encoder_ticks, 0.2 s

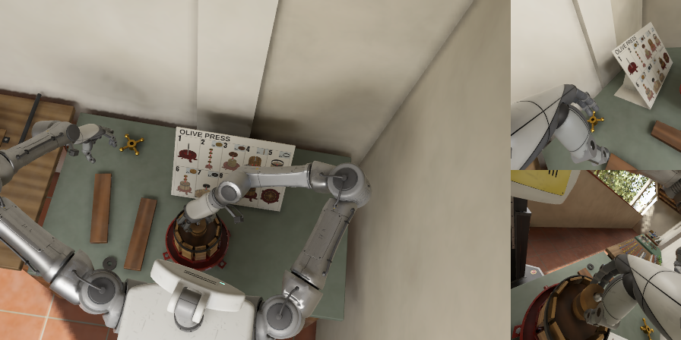R joints 100 46 -106 116 -50 30 126, 390 33 249, -1 0 -100, -38 92 1, 44, tips 14 20 134, 27 79 135, 7 82 135, -11 47 60. L joints 95 84 -115 100 139 -28 -25, 612 397 213, -14 -24 -96, -86 51 0, 71, tips 11 -7 134, 26 -95 135, 7 -94 135, -11 -43 71. Torso joints 760. Base. Camera -123 -39 1769, 43 -5 -90, 11 -99 11
3185,2574,842,3367,1474,2385,3485,44,14,20,134,27,79,135,7,82,135,-11,47,60,3131,3007,735,3190,3635,1732,1759,71,11,-7,134,26,-95,135,7,-94,135,-11,-43,71,760,0,0,2048

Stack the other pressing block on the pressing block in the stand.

3174,2565,831,3365,1461,2370,3483,30,16,47,128,24,66,133,7,69,131,-11,47,60,3131,3007,735,3190,3635,1732,1759,72,11,-7,134,26,-94,135,7,-95,135,-11,-44,71,760,0,0,2048
